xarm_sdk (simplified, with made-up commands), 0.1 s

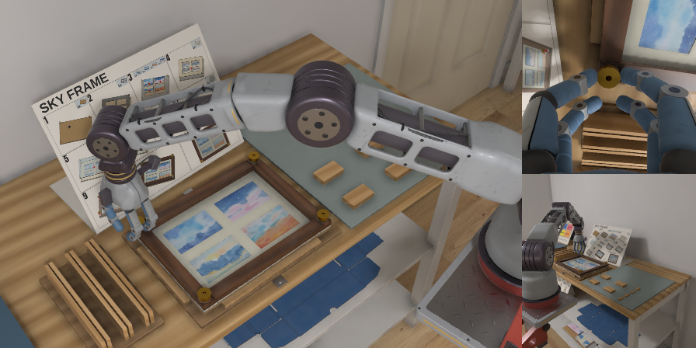R 928 410 862, 0 0 -100, -100 0 0, 23, tips 18 -19 147, 18 20 147, -18 16 146, -18 -17 146. Base. Camera 155 914 1919, 45 -53 -72, -76 -65 0
arm.set_servo_cartesian([928.3, 409.9, 861.8, 180.0, -0.2, -90.2])
arm.set_gripper_position(154)
arm.move_thumb(18.2, -19.1, 146.7)
arm.move_index(18.4, 19.8, 146.7)
arm.move_middle(-18.4, 16.2, 146.4)
arm.move_ring(-18.4, -16.9, 146.2)
base.move(0.0, 0.0, 0.0)

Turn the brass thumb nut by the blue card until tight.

arm.set_servo_cartesian([936.7, 407.0, 861.8, 180.0, -0.2, -120.1])
arm.set_gripper_position(33)
arm.move_thumb(18.2, -10.4, 143.1)
arm.move_index(18.4, 5.6, 141.6)
arm.move_middle(-18.4, 4.4, 141.3)
arm.move_ring(-18.4, -5.2, 141.5)
base.move(0.0, 0.1, 0.0)
